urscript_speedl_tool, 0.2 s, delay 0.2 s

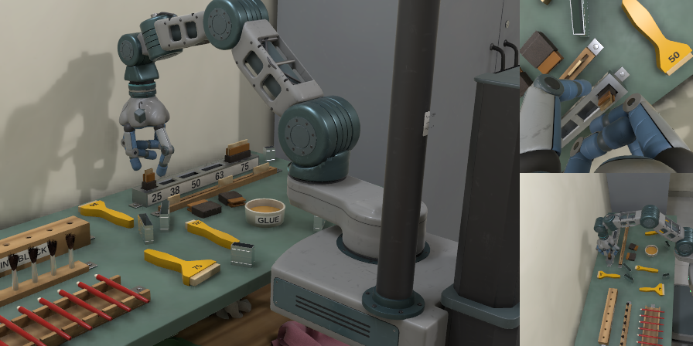R -240 530 1576, 5 100 -5, -75 7 65, 61, tips 0 -41 157, -15 0 128, 0 38 158, 23 0 97. Base. Camera 615, 1 33 95, 100 -2 0

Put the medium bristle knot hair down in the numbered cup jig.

speedl(in_tool([-0.029, -0.094, -0.056, 0.29, 0.06, -1.17]), a=5)
rq_move(157)
set_thumb([0.000, 0.000, 0.000])
set_index([0.000, 0.000, 0.000])
set_middle([0.000, 0.000, 0.000])
set_ring([0.000, 0.000, 0.000])
set_base([0.000, 0.000, 0.00])
